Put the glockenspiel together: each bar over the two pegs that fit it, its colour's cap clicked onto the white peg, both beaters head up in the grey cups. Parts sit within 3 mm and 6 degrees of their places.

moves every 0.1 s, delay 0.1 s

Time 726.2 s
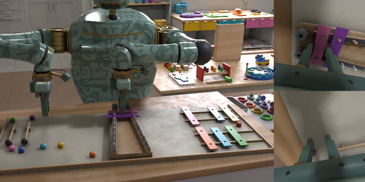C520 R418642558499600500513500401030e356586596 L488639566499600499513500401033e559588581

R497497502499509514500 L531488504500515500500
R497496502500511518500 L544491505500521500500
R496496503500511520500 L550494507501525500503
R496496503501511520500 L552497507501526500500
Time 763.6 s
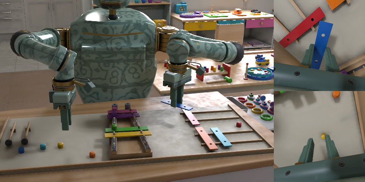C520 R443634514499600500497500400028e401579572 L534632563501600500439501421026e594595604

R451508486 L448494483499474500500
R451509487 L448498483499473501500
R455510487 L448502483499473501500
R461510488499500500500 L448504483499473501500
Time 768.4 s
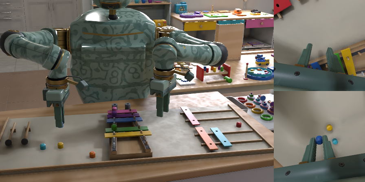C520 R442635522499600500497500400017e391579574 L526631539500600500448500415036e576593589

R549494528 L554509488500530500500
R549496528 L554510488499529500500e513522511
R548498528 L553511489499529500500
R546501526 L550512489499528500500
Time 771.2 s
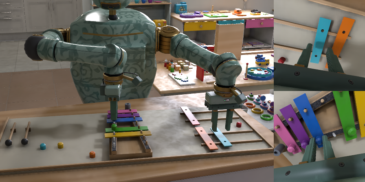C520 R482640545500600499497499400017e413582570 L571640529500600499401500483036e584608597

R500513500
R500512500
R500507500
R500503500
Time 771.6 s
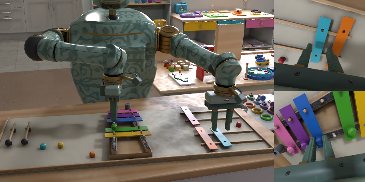C520 R482640545500600499497499400017e413583570 L571640529500600499401500483036e584609597

R500502500
hold
hold
hold
R500500500
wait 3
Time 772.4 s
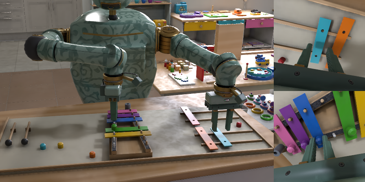C520 R482640545500600499497499400017e413582570 L571640529500600499401500483036e584608597

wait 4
R500500500500500500510 L500501500
R500500500500500500508 L501506500
R500499501 L501511500
L500514500
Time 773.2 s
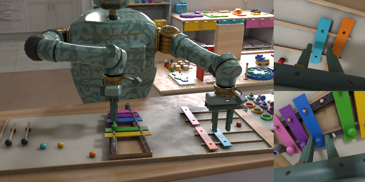C520 R482640545500600499497499400025e413582570 L571642529500600499401500483036e584609597

L500513500
L500508501
hold
hold
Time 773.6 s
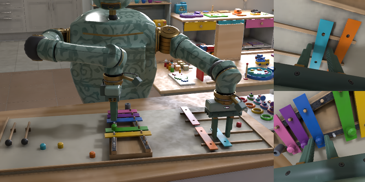C520 R482640545500600499497499400025e413582570 L571647529500600499401500483036e584612598

L500499500500501500478
hold
L500500501500500500500
L500500501
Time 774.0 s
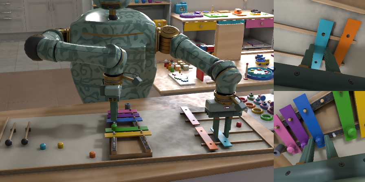C520 R482640545500600499497499400025e413582570 L571647528500600499401500484026e584612598

hold
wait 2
R500494501 L500493500
R498489499 L497485501500498500500
R488485493 L482481503500490500500
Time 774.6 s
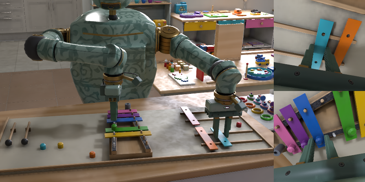C520 R482639545500600499497499400025e413582570 L571646528500600499401500484026e584612597

R476484487501500500500 L465481505500481500500
R464489480 L452481506500475500500
R457494475500500500503 L448482506500472500500
R455500474 L447483507500471500500
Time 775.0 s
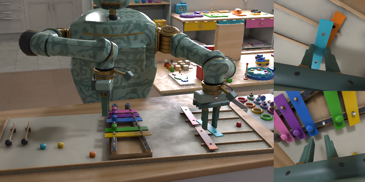C520 R473633539500600500497500400025e407578571 L558638530500600499408500460026e583605595

R455503473 L446484507501470500500
R456505473 L446486507501470500500
R456506473 L445487507500470500500
R456509474 L445492508500470500500
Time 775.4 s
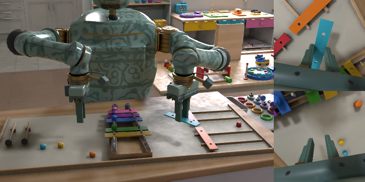C520 R453634527500600500497500400028e396578573 L535632533501600500434500425026e576596589

R457510475 L445497508500470500500
R459512476 L445502507500469501500
R464511478 L446504507499470501500
R473508484499500500500 L448505507499471500500e467495490
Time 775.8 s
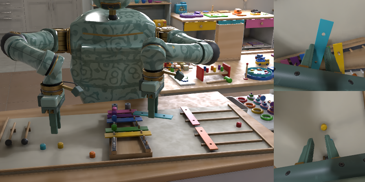C520 R434639516500600500497500400028e391581574 L512631536501600500474500403026e564589583

R484505491 L454506507499474500500
R493502496 L470508505499483501500
L486510502499492501500
L496507501
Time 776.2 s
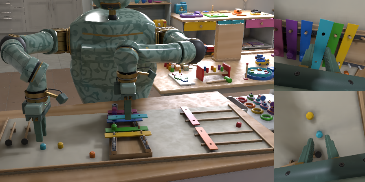C520 R426642510500600500497500400028e390583574 L492634538501600499510499401026e552587579

L499502501500499500500
hold
hold
hold
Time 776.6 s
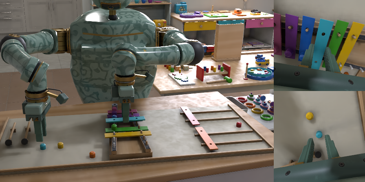C520 R426642510500600499497499400028e390583574 L491636538500600499513499401026e551588579

hold
hold
L501499501
hold
hold
L500500500
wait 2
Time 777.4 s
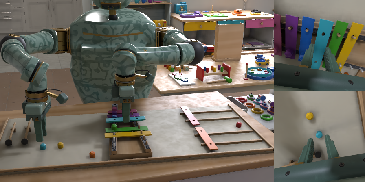C520 R426642510500600499497499400028e390583574 L492636538500600499513499401026e551588579

L500501501500500501500
L499503501
L500504500500500501500
L500505500
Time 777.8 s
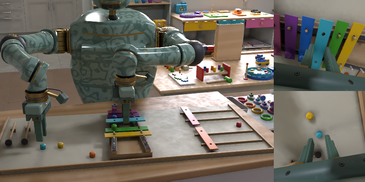C520 R426642510500600499497499400028e390583574 L491637538499600499513499401026e551589579

L500507501
L500506501
hold
hold
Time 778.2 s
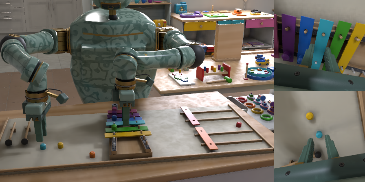C520 R426642510500600499497499400028e390583574 L491640538499600499513499401026e551591579

hold
R500503501 L500499501500500500510
R501507501 L500499501500500500507
R501513501
R500516500
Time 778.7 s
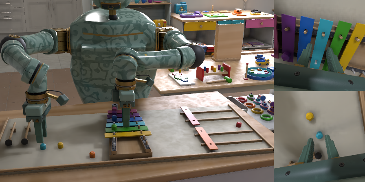C520 R426643510500600500497500400028e390584574 L491640538499600499513499401033e552591579

R500514500
R500509500
hold
hold
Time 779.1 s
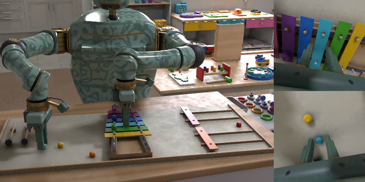C520 R426649510500600499497499400028e390587574 L491640538499600499513499401033e552591579

R500499501500500500472
hold
hold
hold
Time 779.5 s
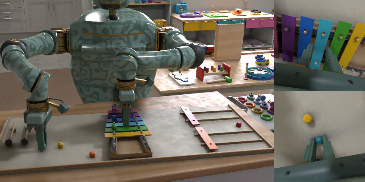C520 R426649510500600500497500400017e390587574 L491640538499600499513499401033e552591579

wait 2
R500493501 L500493500
R502486502 L502485501
R511480506 L513480504
R522476510 L528480506500500500503
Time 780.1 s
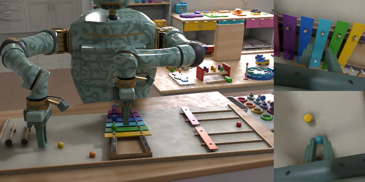C520 R427647511500600500497500400017e390586574 L492637538499600499513499401033e552589579

R534477516 L542484508501500500500
R542481519 L550489510
R546485521501500500500 L553492510
R547487521 L554494510
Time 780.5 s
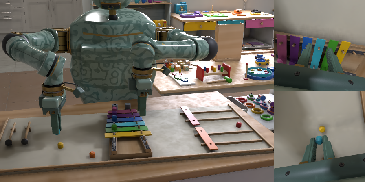C520 R440638517500600499497499400017e394580573 L508630541499600500513500401036e566585584

R547489522 L554497511
R547490522 L554500511
R547492521500500500500e527498497 L551502510500500499500
R547495521e529502497 L546503509
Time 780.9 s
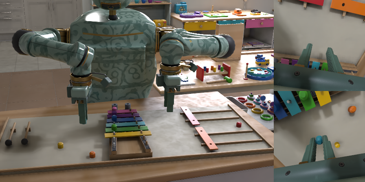C520 R460633526500600500497500400017e404577572 L531629546499600500513500401036e584586595

R543501520 L534503507
R537505517 L521502505500500499500
R524509511 L509501502
R512510505
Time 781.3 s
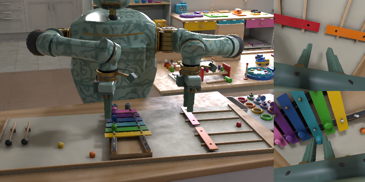C520 R479633534500600500497500400017e416578571 L546630549500600499513499401036e593588603

R503507502499500499500
R500502501
L500499501
hold
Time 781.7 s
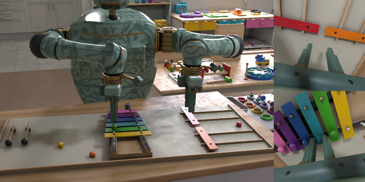C520 R482636536500600499497499400017e418580571 L547631549500600499513499401036e593588604

hold
R499501500500500501500
R499502500
R500504500
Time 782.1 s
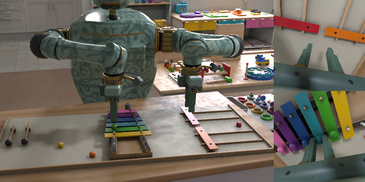C520 R482637536500600499497499400017e418580571 L547631549500600499513499401036e593588604

R500505501
R500507501
R500509501
R500511500
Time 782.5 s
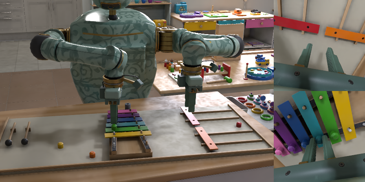C520 R482639536499600499497499400017e418582571 L547631549500600499513499401036e593588604

R500513500
R500514500
R500512500
R500508500
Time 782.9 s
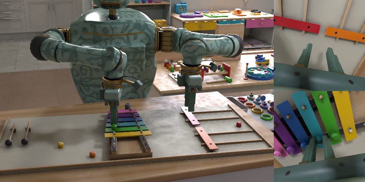C520 R482640536500600498497498400017e418583570 L547630549500600499513499401036e593588604

R500503500
R500502500
hold
hold
hold
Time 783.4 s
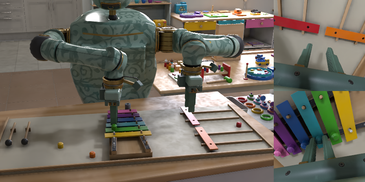C520 R482640536500600499497499400017e418582570 L547631549500600499513499401036e593588604

R500500500
hold
hold
hold
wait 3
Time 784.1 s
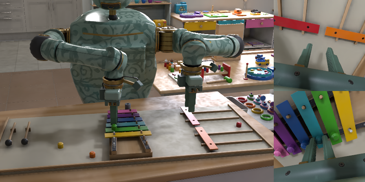C520 R482640536500600499497499400017e418582570 L547630549500600499513499401036e593588604

hold
R500500500500500500510
R500500500500500500508
hold
R500497501
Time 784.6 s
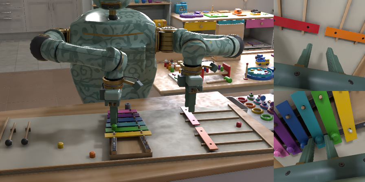C520 R482640535500600499497499400025e418582570 L547631549500600499513499401036e593588604

R500494501500500500507
R500489501
R500482501500500500511
R500481501
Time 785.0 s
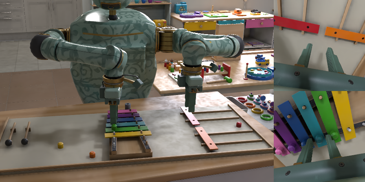C520 R482638536499600499497499400032e418581571 L547631549500600499513499401036e593588604

R500486501
R500492501
hold
hold
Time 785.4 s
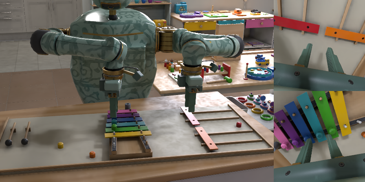C520 R482632536500600499497499400036e419577571 L547631549500600499513499401036e593588604

hold
B501495495
B505483483
B509468469
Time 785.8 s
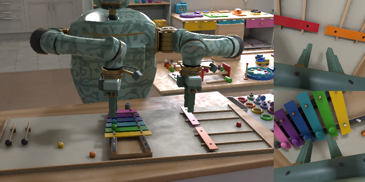C520 R480631535499600499496499400036e418577572 L545631548500600499512499401036e592588603

B511456457
B512450451
B512451452
B511457458
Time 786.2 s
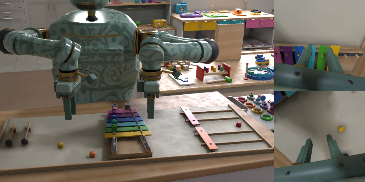C520 R441632530500600499483499402036e388577574 L507631534500600499499499400036e565588584

B508469470
R502499501 B504485485
hold
hold
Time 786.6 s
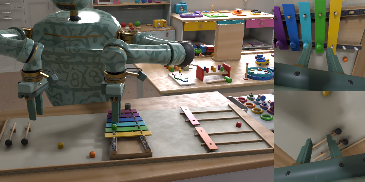C520 R419632529500600500475500403036e365577578 L485630528500600499491499400036e542588572

hold
hold
hold
hold
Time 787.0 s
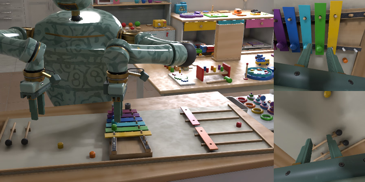C520 R420632529500600500475499403036e366577578 L486631528500600499492499400036e543588572

L506499504500503500500
L511498508500507500500
L522497515500512500500
L532497521501518500500
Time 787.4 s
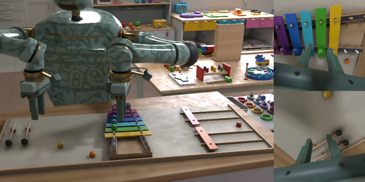C520 R420632529499600500475499403036e366577578 L489630531500600499484499401036e545588573

L538498526501522500500
L541499528500524500500
L543500529500525500500
L543501529501525500500
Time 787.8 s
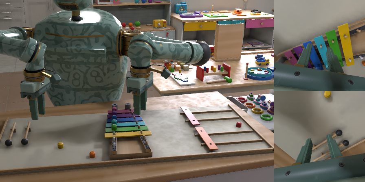C520 R420632529499600500475499403036e366577578 L506630542500600499453499412036e558591586

L543503529501524500500
L543505528500524500500
L544508529500525499500
L543510529500524499500
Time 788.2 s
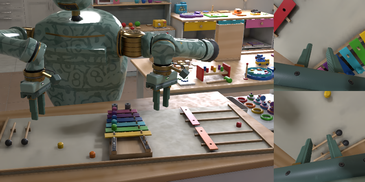C520 R420632529499600500475499403036e366577578 L524632554500600499424499435036e570593605

L542511528500524500500
L541511527500524500500
L538511526500522500500
L534511523500520500500e502502539
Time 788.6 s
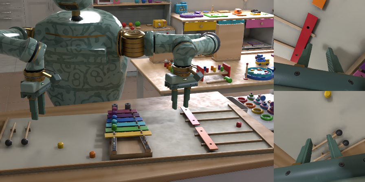C520 R420632529499600500475499403036e366577578 L542637566500600499406500465036e575591628

L525509517500515500500
L515505510500509499500
L506502504
hold
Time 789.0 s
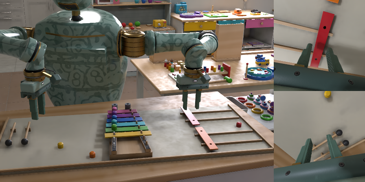C520 R420632529499600499475499403036e366577578 L551641572500600499401500483036e575592640

L500500501
hold
hold
L499502500
L498506500
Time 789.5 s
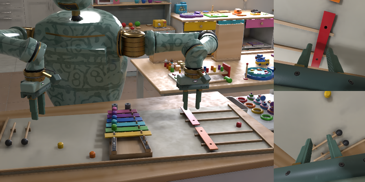C520 R420632529499600499475499403036e366577578 L552641572500600499401500483036e575592641

L498512501500501500500
L498516502
L498514501
L499509501
